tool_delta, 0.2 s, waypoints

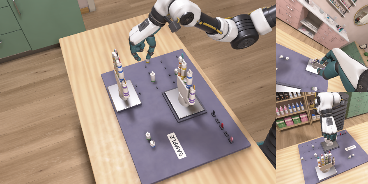R -42 650 710, 0 100 0, -98 0 -18, 7, tips 15 31 124, 15 63 125, 6 43 74, -10 40 66, -21 39 60. Base. Camera 1783, -7 76 65, 100 9 0

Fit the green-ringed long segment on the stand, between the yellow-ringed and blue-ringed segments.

R498504503500500500499t500499500i500500500m500500500r500500500l500500500 B500500500
